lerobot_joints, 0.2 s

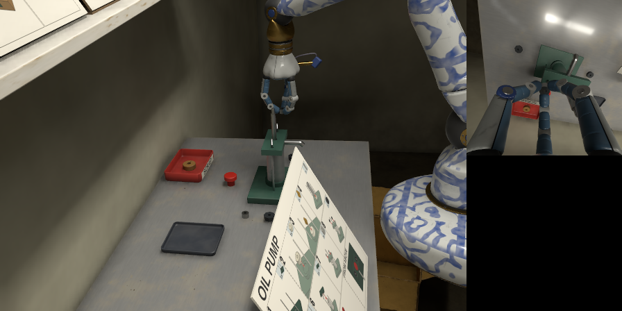R joints 2 20 -12 92 5 68 -101, 514 -88 212, 0 0 -100, 6 100 0, 13, tips 0 -14 146, 13 7 146, -12 7 146. Torso joints 506. Base. Camera 116 1060 721, 38 -80 -47, -92 -40 -8
{"j1.pos": 2.1, "j2.pos": 20.0, "j3.pos": -11.6, "j4.pos": 92.4, "j5.pos": 4.5, "j6.pos": 67.8, "j7.pos": -101.0, "grip.pos": 9, "thumb_x.pos": 0.0, "thumb_y.pos": -13.5, "thumb_z.pos": 145.9, "index_x.pos": 13.0, "index_y.pos": 7.5, "index_z.pos": 145.5, "middle_x.pos": -12.4, "middle_y.pos": 7.4, "middle_z.pos": 145.8, "t1.pos": 506.5, "forward.pos": 0.0, "left.pos": 0.0, "turn_left.pos": 0.0}

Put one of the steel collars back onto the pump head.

{"j1.pos": 1.1, "j2.pos": 21.1, "j3.pos": -11.0, "j4.pos": 91.1, "j5.pos": 4.8, "j6.pos": 68.0, "j7.pos": -99.6, "grip.pos": 0, "thumb_x.pos": 0.0, "thumb_y.pos": -7.1, "thumb_z.pos": 143.5, "index_x.pos": 4.9, "index_y.pos": 3.0, "index_z.pos": 141.6, "middle_x.pos": -3.2, "middle_y.pos": 2.6, "middle_z.pos": 141.0, "t1.pos": 506.5, "forward.pos": -0.1, "left.pos": 0.1, "turn_left.pos": 0.0}
